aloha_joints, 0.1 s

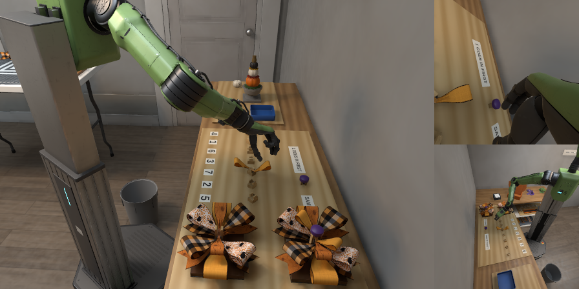R joints -38 67 104 -48 60, 333 -549 973, -8 -44 -90, 95 -29 6, 46, tips 14 16 124, 23 77 126, 6 78 125, -10 40 66. Torso joints 891. Base. Camera -474 -982 1593, 65 53 -54, 63 -77 0
[-0.659, 1.166, 1.810, -0.845, 1.056, 0.48, 0.014, 0.016, 0.124, 0.023, 0.077, 0.126, 0.006, 0.078, 0.125, -0.010, 0.040, 0.066, 0.891, 0.000, 0.000, 0.000]

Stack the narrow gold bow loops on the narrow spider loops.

[-0.662, 1.167, 1.811, -0.844, 1.059, 0.48, 0.015, 0.016, 0.124, 0.023, 0.078, 0.126, 0.006, 0.078, 0.125, -0.010, 0.040, 0.066, 0.891, 0.000, 0.000, 0.089]
